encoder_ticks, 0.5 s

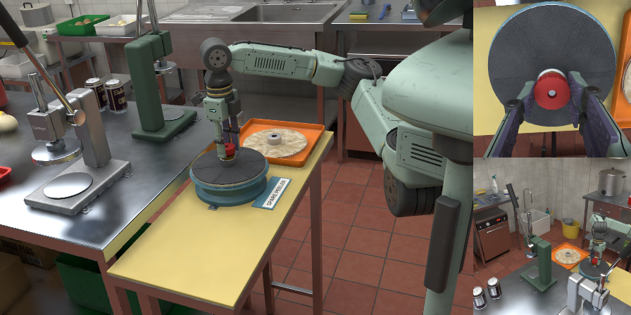R joints 41 105 -72 96 108 -106 -139, 711 77 121, 0 0 -100, 32 -95 0, 39. Torso joints 584. Camera -130 746 670, 68 -56 -48, -68 -73 -10
2517,3248,1228,3137,3275,846,463,39,584

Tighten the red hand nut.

2536,3313,1171,3137,3331,911,1045,29,585
